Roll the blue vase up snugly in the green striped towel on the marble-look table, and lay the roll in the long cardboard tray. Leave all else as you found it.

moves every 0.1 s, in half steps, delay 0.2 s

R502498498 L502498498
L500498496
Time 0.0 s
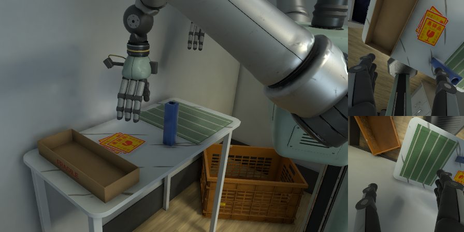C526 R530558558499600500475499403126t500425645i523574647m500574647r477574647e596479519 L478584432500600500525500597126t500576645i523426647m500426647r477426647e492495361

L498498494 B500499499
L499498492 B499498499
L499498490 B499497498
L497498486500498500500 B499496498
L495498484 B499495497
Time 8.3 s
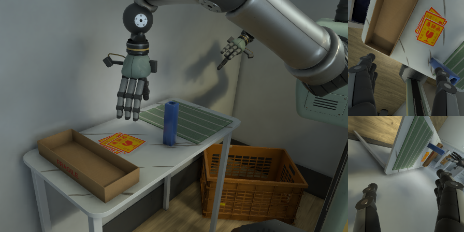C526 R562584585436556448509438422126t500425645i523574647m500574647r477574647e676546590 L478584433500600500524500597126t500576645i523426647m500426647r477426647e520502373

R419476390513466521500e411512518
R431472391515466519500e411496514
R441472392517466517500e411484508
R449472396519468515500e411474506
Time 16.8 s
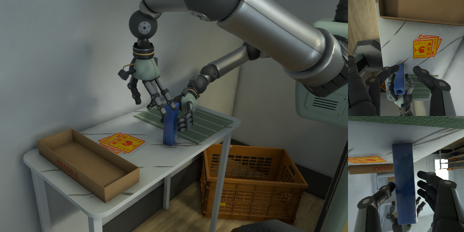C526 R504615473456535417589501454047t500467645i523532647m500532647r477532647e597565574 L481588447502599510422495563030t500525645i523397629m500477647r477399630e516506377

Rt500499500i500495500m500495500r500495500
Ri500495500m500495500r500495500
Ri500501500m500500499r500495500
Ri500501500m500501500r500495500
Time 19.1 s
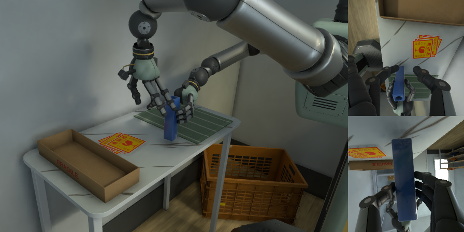C526 R505607475458542420588500453035t500472644i523524646m500524646r477524646e597554577 L481588447502599510422495563030t500525645i523397629m500477647r477399630e516506377

R520490533531504480500
R520490531531504480500
R520492531531502480500
R520498531531502480500e476436472
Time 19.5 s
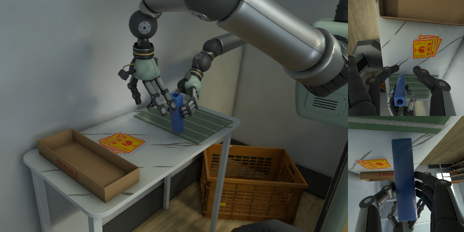C526 R510605482463564433587498450035t500472644i523524646m500524646r477524646e595540576 L481588447502599510422495563030t500525645i523397629m500477647r477399630e516506377

R518500531531504480500e476438470
R518504531531504480500e474444466
R520508531529504480500
R520510531529504482500
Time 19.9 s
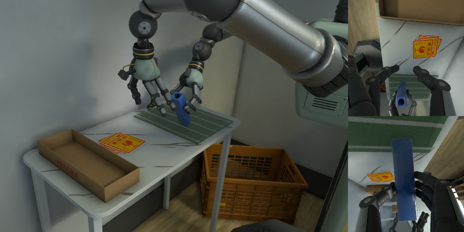C526 R514606489473583451585496447035t500472644i523524646m500524646r477524646e590527570 L481588447502599510422495563030t500525645i523397629m500477647r477399630e516506377

R518512531531504482500
R518512529531502480500
R518514529531504480500
R520516531531504480500
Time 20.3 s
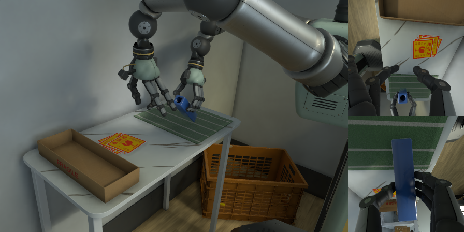C526 R517608495483594469583496444035t500472644i523524646m500524646r477524646e586521564 L481588447502599510422495563030t500525645i523397629m500477647r477399630e516506377

R520520531529504480500
R520522531531504480500
R520524531531502482500
R518526529531502482500e465490424
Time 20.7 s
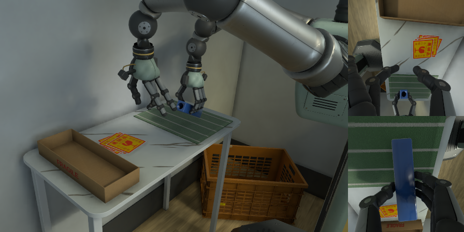C526 R522613503500600494580497441035t500472644i523524646m500524646r477524646e577515549 L481588447502599510422495563030t500525645i523397629m500477647r477399630e516506377

R518528529529504482500e467490418
R516528527527504482500e469506424
R515532523521502485500e472524440
R511534517517502491500
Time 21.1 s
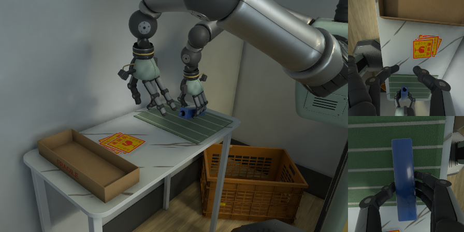C526 R526620510514598516579499438035t500472644i523524646m500524646r477524646e570515533 L481588447502599510422495563030t500525645i523397629m500477647r477399630e516506377

R509528511510502495500
R506518504506500498500
R504508502
R504502500
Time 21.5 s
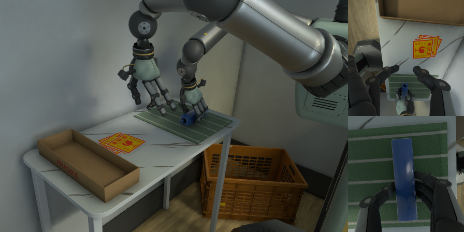C526 R528627513521594526578500437035t500472644i523524646m500524646r477524646e566519527 L481588447502599510422495563030t500525645i523397629m500477647r477399630e516506377

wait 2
R502498500t500515496i500491498m500491498r500491498
Rt500505499i500497499m500497499r500497499
Rt500499500i500501500m500501500r500501500
hold
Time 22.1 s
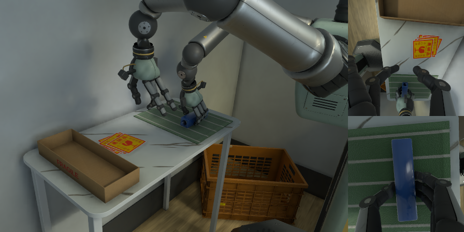C526 R528628514521594527578501437035t500472644i523524647m500524646r477524647e566520527 L481588447502599510422495563030t500525645i523397629m500477647r477399630e516506377

Ri500501500m500501500r500501500
Rt500500499i500501500m500501500r500501500
Rt500498500i500503500m500503500r500503500
Rt500493500i500508500m500508500r500509500
